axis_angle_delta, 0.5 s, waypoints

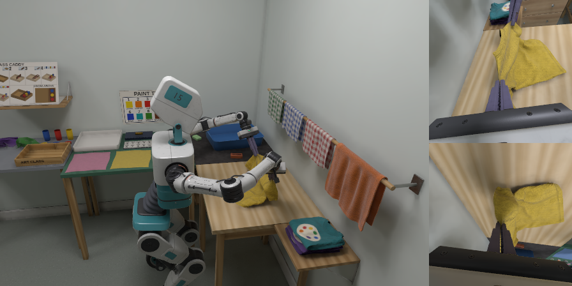R 563 -136 157, 26 57 -78, -95 29 -11, 4. L 564 136 158, 26 -57 -78, -95 -28 -11, 2. Base. Camera -12 -1416 1024, 17 88 -44, 98 -18 2

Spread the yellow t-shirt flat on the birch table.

right position: 4.2 0.1 -4.9; rotation: -0.97 0.15 0.19 4.8; gripper: 0.0
left position: 4.2 -0.1 -4.9; rotation: -0.34 -0.25 0.91 0.4; gripper: 0.0
base: 0.0 0.0 0.0
